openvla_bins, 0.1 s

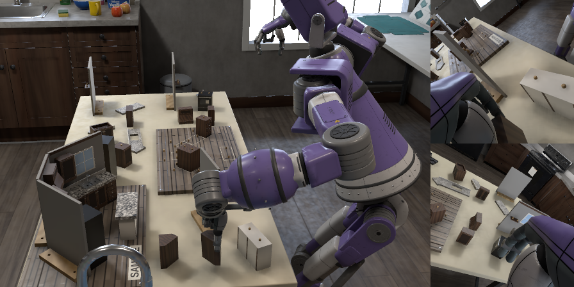R 208 -350 1937, -1 90 44, -98 -10 17, 60, tips 15 9 124, 23 84 126, 7 84 125, -10 40 66. L 5 226 1215, 0 90 44, -1 44 -90, 27, tips 15 -16 124, 15 -72 125, 6 -44 66, -10 -41 59. Base. Camera 831, 1 -90 -44

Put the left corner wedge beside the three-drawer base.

128 128 128 128 128 128 160 128 128 128 128 128 128 128 128 128 128 128 128 128 128 128 128 128 128 31 128 128 128 128 128 128 128 128 127 128 128 128 128 128 128
